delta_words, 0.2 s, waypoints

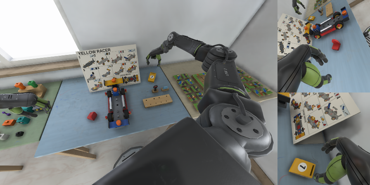R 115 439 639, 0 100 -1, -91 0 41, 65, tips 15 7 124, 24 87 125, 7 87 125, -10 40 66, -21 39 60. L -468 408 201, -1 100 0, -84 -1 -55, 33, tips 16 -23 124, 24 -70 126, 6 -71 125, -10 -41 66, -21 -39 59. Base. Camera 587, 0 78 62, 100 0 0

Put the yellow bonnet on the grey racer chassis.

R right 16 down 33 away 9 ccw 6 open 1t500500500i500500500m500500500r500500500l500500499 L right 0 tipaway 0 close 1t500500500l501500499 B500500500
